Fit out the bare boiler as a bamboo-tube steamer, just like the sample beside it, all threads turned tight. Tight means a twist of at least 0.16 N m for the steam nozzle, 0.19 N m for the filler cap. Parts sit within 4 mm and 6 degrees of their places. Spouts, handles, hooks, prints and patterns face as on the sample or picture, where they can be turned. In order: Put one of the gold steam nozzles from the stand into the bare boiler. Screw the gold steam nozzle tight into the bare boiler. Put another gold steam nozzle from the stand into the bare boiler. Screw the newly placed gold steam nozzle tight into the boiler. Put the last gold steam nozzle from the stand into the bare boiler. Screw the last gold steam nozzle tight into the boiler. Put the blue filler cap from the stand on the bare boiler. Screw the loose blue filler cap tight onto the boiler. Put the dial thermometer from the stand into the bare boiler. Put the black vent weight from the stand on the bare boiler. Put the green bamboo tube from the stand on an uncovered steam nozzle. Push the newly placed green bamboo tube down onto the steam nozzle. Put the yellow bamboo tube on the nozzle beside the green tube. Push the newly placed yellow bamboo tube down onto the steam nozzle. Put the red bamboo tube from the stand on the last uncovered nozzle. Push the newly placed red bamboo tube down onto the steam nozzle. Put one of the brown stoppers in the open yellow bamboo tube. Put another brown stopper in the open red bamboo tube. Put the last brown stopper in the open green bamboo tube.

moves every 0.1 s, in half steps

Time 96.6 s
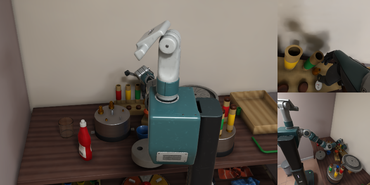C531 R515776704500600498537502593041t516519624i524575625m507575625r490540566l479539559e542723605

R500534498
R500550496
R500548498500498498500
R500542496
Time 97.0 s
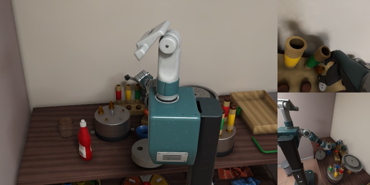C531 R515785704500600498536502593041t516519624i524575625m507575625r490540566l479539559e539724604

R500528498t499502500i500497500m500497500
R500514496t499504500i500495500m500495500
R502504498502502502500t500504500m500495500
Rt500504500i500495500m500495500
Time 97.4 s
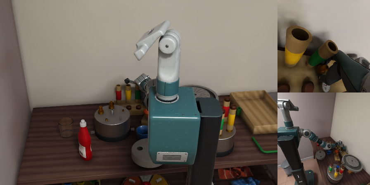C531 R515789704500600498536502593034t515522624i524571625m507570625r490540566l479539559e538725604

R500498496500502500500t500504500i500495500m500495500
Rt500504500i500495500m500495500
Rt500504500i500495500m500495500
Rt501500500i500499500m500499500
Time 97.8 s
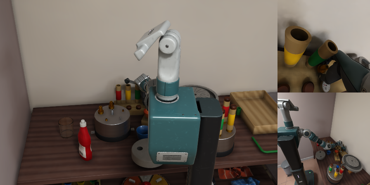C531 R515789704500600498537502593026t515525625i524566626m507566626r490540566l479539559e537725604

Rt501506499i499498499m500498499r500500499
Rt501512497i499496498m499496498r500500497l500500498
Rt501515496i499494498m499494497
Ri499493498r500500497l501500497
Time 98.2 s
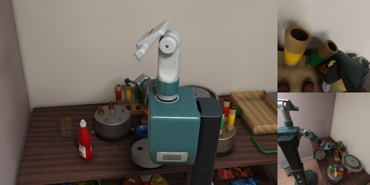C531 R515789704500600498537502593024t515527624i524566625m506565625r490540564l479539558e537725604

Ri499492499m500494498r500500497
Rt500513497i499492498l501501497
Rr500500497
Rl500500498
